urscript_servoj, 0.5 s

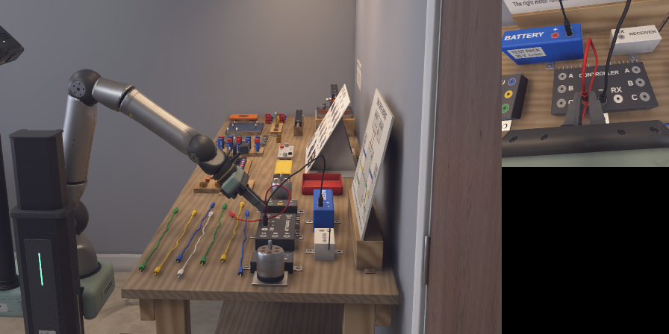R joints 72 7 -27 115 37 16 -40, -12 -561 78, 1 -71 -70, -100 0 -1, 10. Torso joints 329. Base. Camera -1801 -705 670, 96 9 -26, 9 -100 -2
servoj([1.2588, 0.1255, -0.4781, 2.0157, 0.6500, 0.2752, -0.7020])
rq_move(232)
set_torso([0.329])
set_base([0.000, 0.000, 0.0000])

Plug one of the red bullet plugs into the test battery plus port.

servoj([1.3046, 0.1481, -0.4289, 2.0389, 0.7412, 0.2328, -0.8008])
rq_move(254)
